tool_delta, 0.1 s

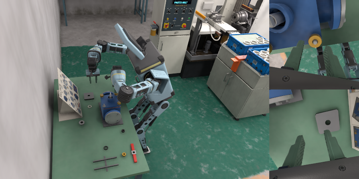R -279 1146 1487, 0 100 0, -96 0 -27, 38. L -70 1144 1388, -1 100 0, 14 0 99, 38. Base. Camera 1357, 5 63 78, 100 -8 0

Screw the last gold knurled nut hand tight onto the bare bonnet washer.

R500500500 L495489489500500456500
